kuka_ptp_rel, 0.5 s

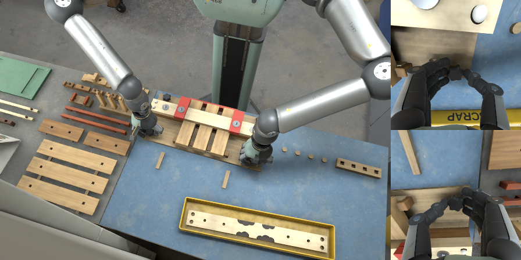R joints 94 39 -124 106 -58 -5 -115, 470 -222 25, -1 1 -100, 0 -100 -1, 29, tips 0 -24 145, 23 20 146, 0 23 147, -23 20 146. L joints 93 35 -121 106 -61 -6 68, 472 192 26, 0 1 -100, 1 100 1, 30, tips 0 24 145, 23 -20 146, 0 -24 147, -23 -20 146. Torso joints 839. Base. Camera 898 125 1064, -42 -15 -90, -29 96 -3

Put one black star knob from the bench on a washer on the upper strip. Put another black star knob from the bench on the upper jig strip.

R: PTP_REL {A1 1.02, A2 0.45, A3 0.39, A4 0.96, A5 -0.91, A6 0.49, A7 0.48}
R: GRIP(13.5)
R: SET_thumb({thumb_x 0.0, thumb_y 1.3, thumb_z -0.3})
R: SET_index({index_x 0.0, index_y -3.2, index_z -0.1})
R: SET_middle({middle_x 0.0, middle_y -2.9, middle_z -0.2})
R: SET_ring({ring_x 0.0, ring_y -3.2, ring_z -0.1})
L: PTP_REL {A1 0.93, A2 0.39, A3 0.52, A4 0.85, A5 -0.93, A6 0.56, A7 0.46}
L: GRIP(14.1)
L: SET_thumb({thumb_x 0.0, thumb_y -2.2, thumb_z -0.1})
L: SET_index({index_x 0.0, index_y 1.6, index_z 0.1})
L: SET_middle({middle_x 0.0, middle_y 3.7, middle_z -0.7})
L: SET_ring({ring_x 0.0, ring_y 1.8, ring_z -0.5})
